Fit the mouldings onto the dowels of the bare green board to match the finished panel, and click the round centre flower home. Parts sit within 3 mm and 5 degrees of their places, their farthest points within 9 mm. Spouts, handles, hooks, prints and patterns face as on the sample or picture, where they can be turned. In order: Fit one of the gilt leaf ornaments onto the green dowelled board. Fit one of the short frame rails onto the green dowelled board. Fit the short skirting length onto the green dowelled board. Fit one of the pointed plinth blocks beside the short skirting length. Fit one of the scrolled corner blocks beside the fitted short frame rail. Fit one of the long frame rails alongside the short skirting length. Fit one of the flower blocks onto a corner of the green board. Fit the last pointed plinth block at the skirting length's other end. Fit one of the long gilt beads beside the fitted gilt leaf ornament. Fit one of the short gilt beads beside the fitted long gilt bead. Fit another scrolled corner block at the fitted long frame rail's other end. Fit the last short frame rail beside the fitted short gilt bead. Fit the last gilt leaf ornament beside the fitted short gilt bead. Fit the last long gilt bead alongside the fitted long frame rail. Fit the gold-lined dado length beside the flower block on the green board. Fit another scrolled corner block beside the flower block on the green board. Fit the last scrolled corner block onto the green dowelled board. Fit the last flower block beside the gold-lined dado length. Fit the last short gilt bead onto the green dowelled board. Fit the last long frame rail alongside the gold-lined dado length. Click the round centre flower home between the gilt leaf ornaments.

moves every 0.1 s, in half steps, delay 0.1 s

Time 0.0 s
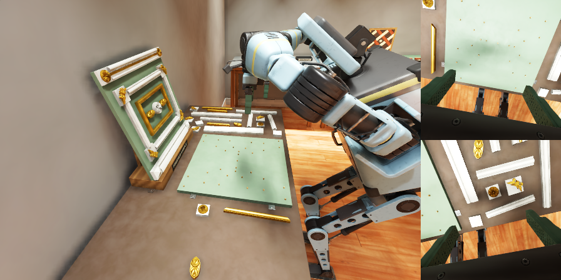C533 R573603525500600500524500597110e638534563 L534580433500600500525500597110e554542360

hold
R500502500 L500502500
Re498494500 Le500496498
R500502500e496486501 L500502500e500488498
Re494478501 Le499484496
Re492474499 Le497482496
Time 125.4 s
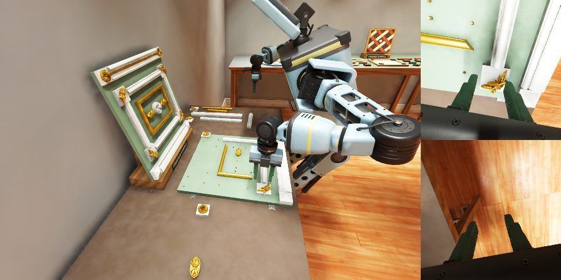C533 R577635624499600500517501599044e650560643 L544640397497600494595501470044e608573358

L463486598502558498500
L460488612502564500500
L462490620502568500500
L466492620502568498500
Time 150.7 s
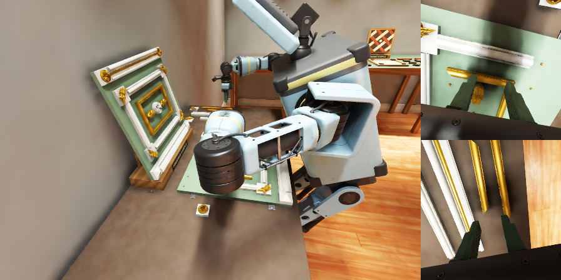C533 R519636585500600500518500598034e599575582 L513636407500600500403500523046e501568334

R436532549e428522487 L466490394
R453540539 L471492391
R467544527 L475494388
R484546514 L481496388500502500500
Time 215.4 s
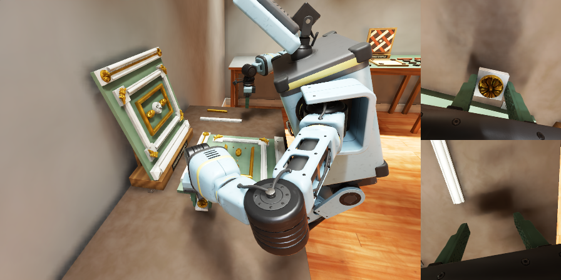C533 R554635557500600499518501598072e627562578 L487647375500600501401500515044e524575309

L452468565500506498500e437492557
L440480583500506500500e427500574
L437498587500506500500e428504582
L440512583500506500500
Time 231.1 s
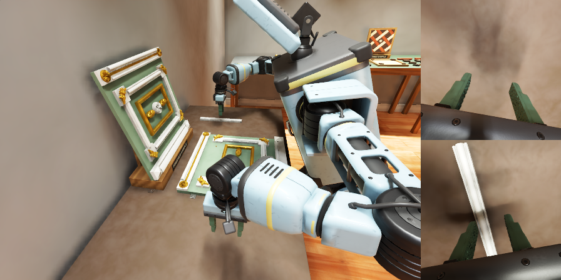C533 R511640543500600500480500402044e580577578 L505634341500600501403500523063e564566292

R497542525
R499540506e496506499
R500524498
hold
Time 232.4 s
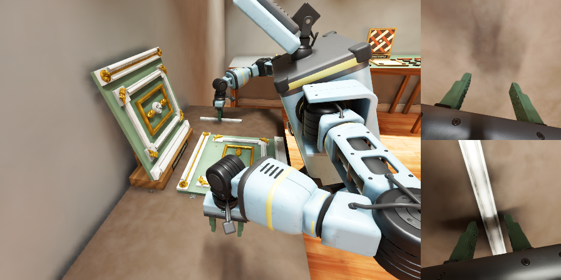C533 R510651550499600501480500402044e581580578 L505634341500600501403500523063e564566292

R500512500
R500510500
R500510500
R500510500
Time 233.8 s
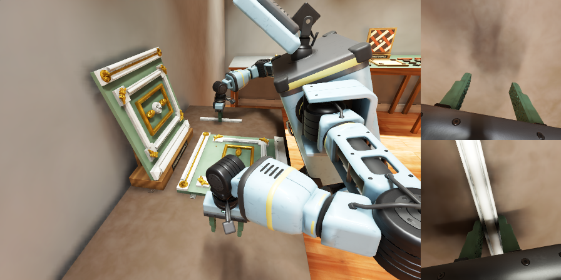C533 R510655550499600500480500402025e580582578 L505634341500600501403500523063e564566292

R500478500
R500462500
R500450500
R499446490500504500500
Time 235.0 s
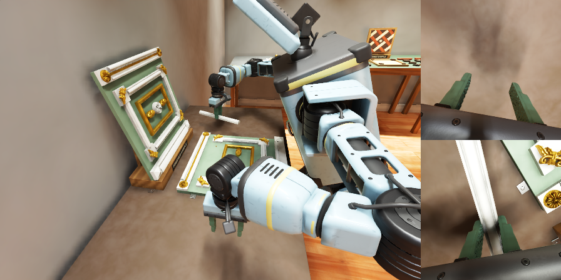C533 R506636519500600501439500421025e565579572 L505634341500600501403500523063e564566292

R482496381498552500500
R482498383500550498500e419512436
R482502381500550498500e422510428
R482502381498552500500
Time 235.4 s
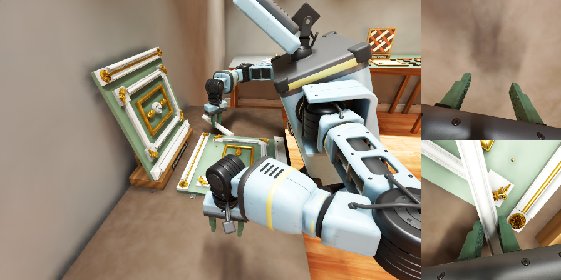C533 R502635493500600500414500449025e548583560 L505634341500600501403500523063e564566292

R482504381498552500500
R482508381498552500500
R482508381498550500500
R483510389500548502500
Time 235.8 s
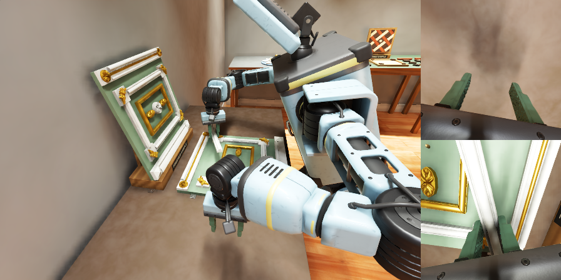C533 R499636470500600498402500482025e533587541 L505634341500600501403500523063e564566292

R485514401500542502500
R488520423498534500500
R493524446498524500500e488510453
R496526468500514500500
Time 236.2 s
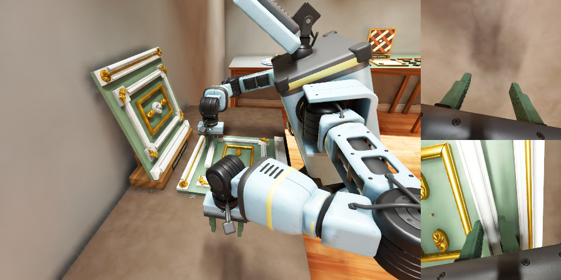C533 R496639449499600498401499513025e525591522 L505634340500600501403500523063e564566292

R498526486
R500520498
hold
hold
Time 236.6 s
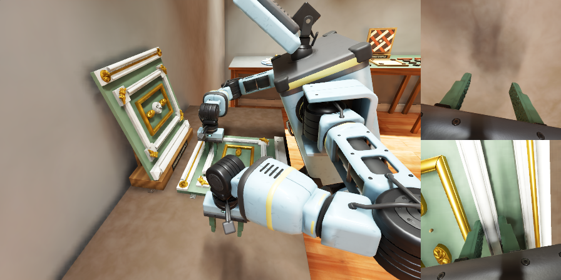C533 R495645444499600498402499519025e525593518 L505634341500600501403500523063e564566292

hold
R500500500
R500504500498500502500
R500508500498502502500
R500510500
R500512500
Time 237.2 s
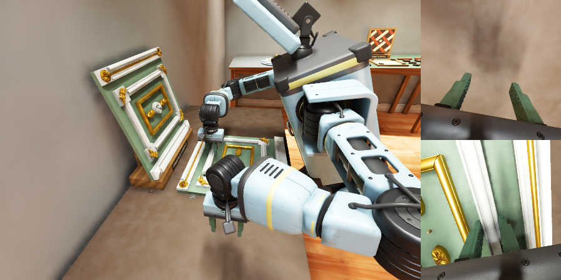C533 R496646445498600497402498520025e525593518 L505634341500600501403500523063e564566292

R500510502
R501506504
R501506504
R502506502504500499500
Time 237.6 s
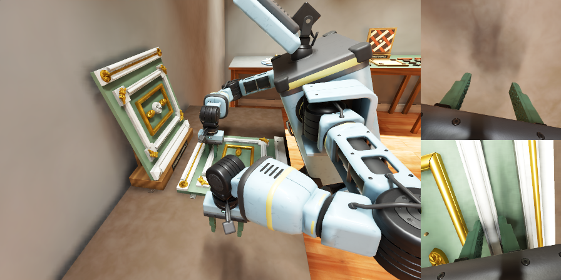C533 R495648445498600497402498520025e526595519 L505634340500600501403500523063e564566292

R500508500
R500508498
R500510500
R500508500
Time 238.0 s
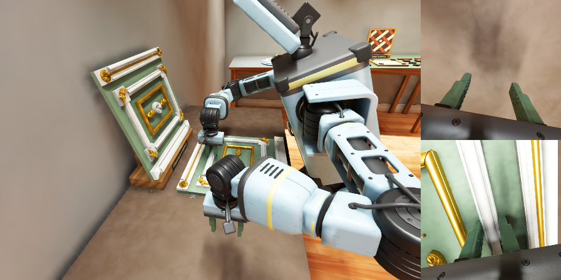C533 R496649445498600499402498520025e526595518 L505634340500600501403500523063e564566292

R500512500500500500500
R500516500
R500520500
hold
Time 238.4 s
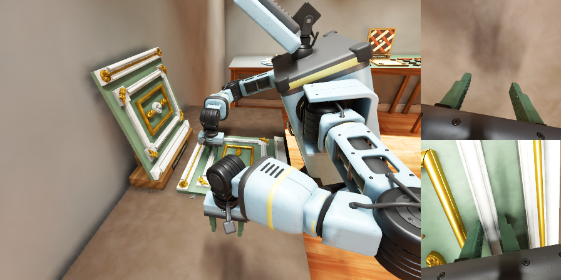C533 R496650445497600500402498520025e526595517 L505634341500600501403500523063e564566292

hold
R498506500
R498502500500500500519
hold
R498500500
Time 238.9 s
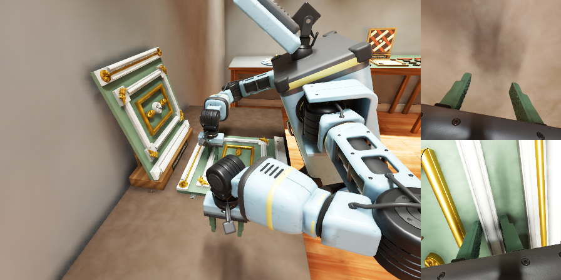C533 R495651445498600500402498520038e526596517 L505634341500600501403500523063e564566292

hold
R500496500
R500488500
R500478500
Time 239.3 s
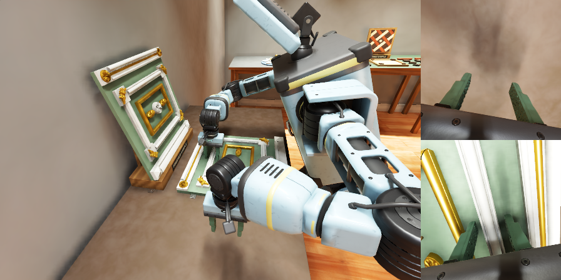C533 R495651445498600500402498520044e526596517 L505634341500600501403500523063e564566292

R500468500
R500460502500502500526
R498458516498508500500
R497464535498516500500
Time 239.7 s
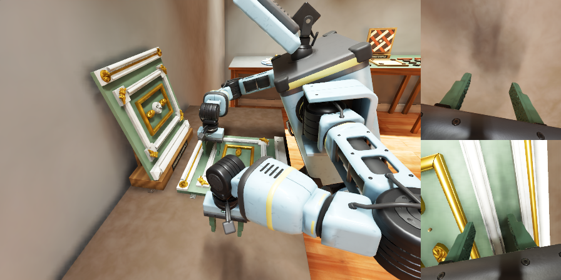C533 R495643446497600500402497521060e525593518 L505634340500600501403500523063e564566292

R492472560496526501500 L500500500
R489478580496534501500e524488571
R485484601494544503500
R483486613494550503500
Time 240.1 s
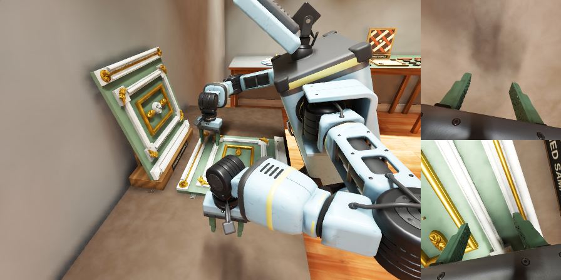C533 R493637460496600497409498542070e528590529 L505634340500600501403500523063e564566292

R480490620494552503500
R476494620495554505500
R473496619497554504500
R469498619497554504500e550490560
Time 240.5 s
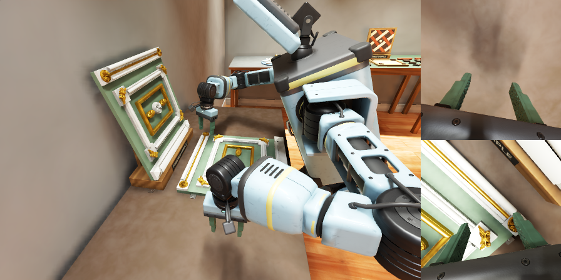C533 R489635482492600494429498570070e539590548 L505634340500600501403500523063e564566292

R463500618497552504500e545488550
R459502616497552506500
R451504614499552506500
R444506610499552506500
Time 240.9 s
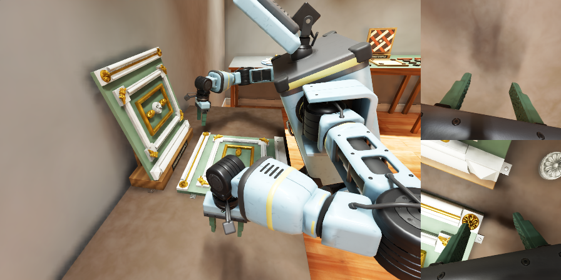C533 R479635511485599496467499594070e549588559 L505634340500600501403500523063e564566292

R431506604499554508500
R421510591501552508500
R416516566501546508500
R419522541501540506500e450496454
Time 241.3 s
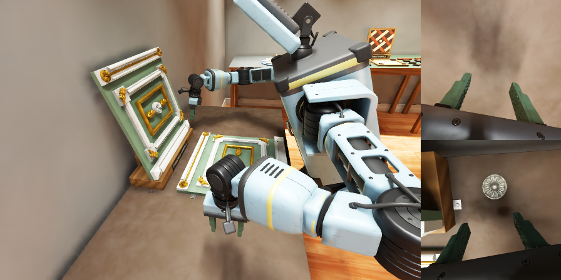C533 R466636530481598501502499600070e548588559 L505634340500600501403500523063e564566292

R434530517503530504500
R452534504503520504500
R475538497
R492534497502502502500
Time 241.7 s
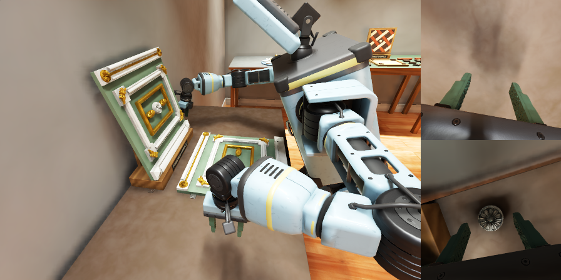C533 R451643536478597506526500596070e539589549 L505634340500600501403500523063e564566292

R498522498
hold
hold
hold
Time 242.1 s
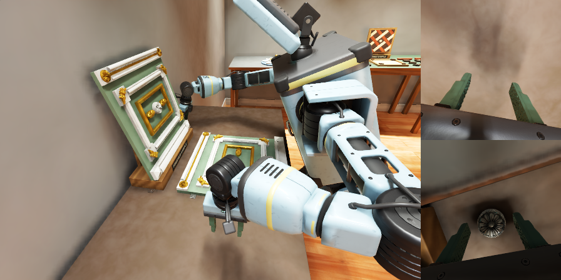C533 R450647536478597507526499596070e539591547 L505634340500600501403500523063e564566292

hold
R500504498
R499510496498500500500
R499512496
R500512498
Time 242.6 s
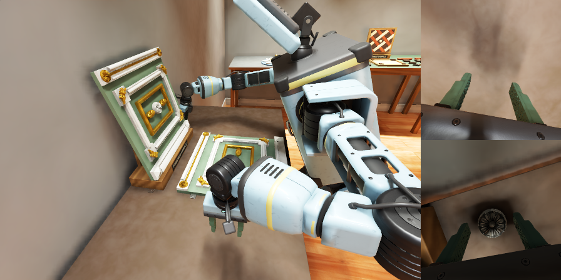C533 R450648535478597507526499596070e539591547 L505634340500600501403500523063e564566292

R500510500
R500512500
R500512500
R500512500
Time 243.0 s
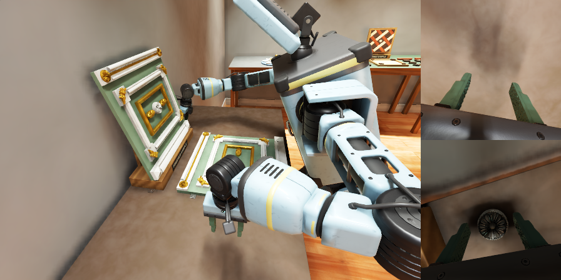C533 R450651535478597506526500596070e539592547 L505634340500600501403500523063e564566292

R500510500
R500512500
R500508500
R500504500
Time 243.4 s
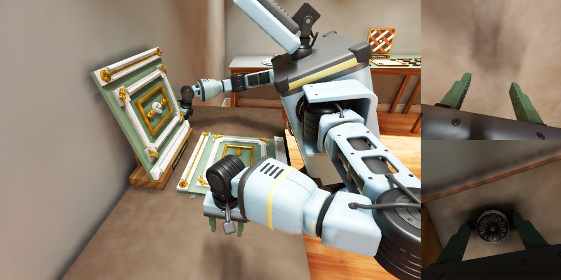C533 R450653535478597506526500596070e538593546 L505634340500600501403500523063e564566292

hold
hold
R500500500500500500471
hold
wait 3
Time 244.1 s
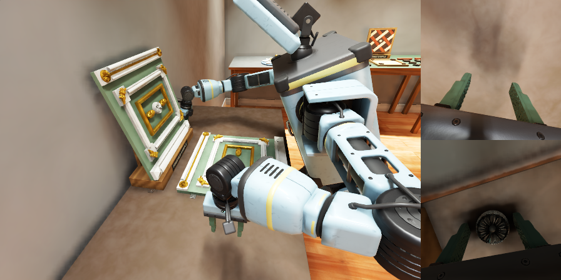C533 R450654535478597506526500597063e539594546 L505634340500600501403500523063e564566292

hold
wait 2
R500492500
R500480500
R500464502
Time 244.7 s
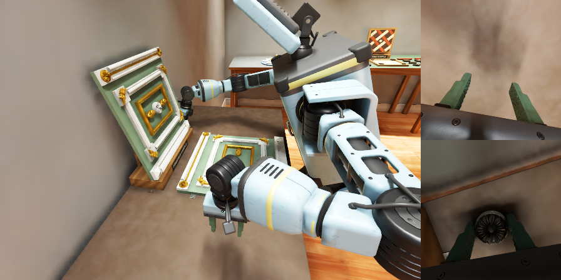C533 R450653535478597506526500597050e539593546 L505634340500600501403500523063e564566292

R500452500
R509448495500498500500
R522450487500494500500
R543460478500488500500e527486539
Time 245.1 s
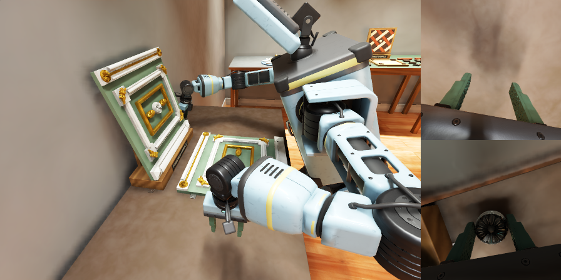C533 R451644535477597506526500597050e539590549 L505634340500600501403500523063e564566292

R562468464500480498500e540490545
R578478447500474498500e544498545
R589484430500470498500e546504540
R596490417500468498500e540506531
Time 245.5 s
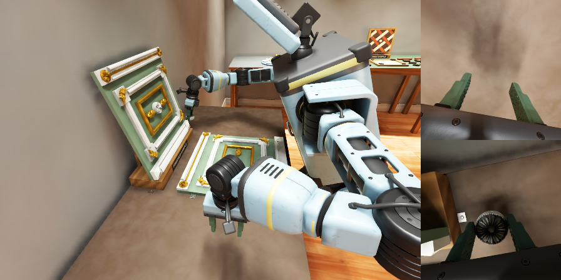C533 R463636527477597504513499599050e547588558 L505634340500600501403500523063e564566292

R591492411500468498500e529506520
R584494406498468498500e515506510
R582498400498466498500
R577498397500466498500
